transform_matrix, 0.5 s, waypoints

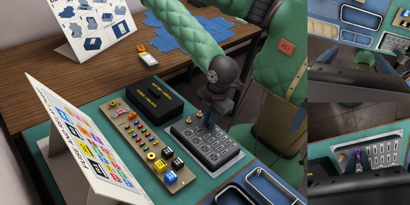R 567 -20 54, 0 0 -100, 2 100 0, 16. L 615 283 279, 0 0 -100, 0 -100 0, 110. Camera 1098 324 686, -47 -57 -68, -79 61 3
right matrix: -1.000 0.024 -0.003 0.567 0.024 1.000 0.000 -0.020 0.003 0.000 -1.000 0.054; gripper: 0.016
left matrix: 1.000 0.001 -0.002 0.615 0.001 -1.000 0.000 0.283 -0.002 0.000 -1.000 0.279; gripper: 0.110

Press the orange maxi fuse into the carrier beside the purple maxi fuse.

right matrix: -1.000 0.018 -0.002 0.573 0.018 1.000 -0.006 -0.026 0.002 -0.006 -1.000 0.078
left matrix: 1.000 0.001 -0.001 0.616 0.001 -1.000 0.001 0.283 -0.001 -0.001 -1.000 0.278
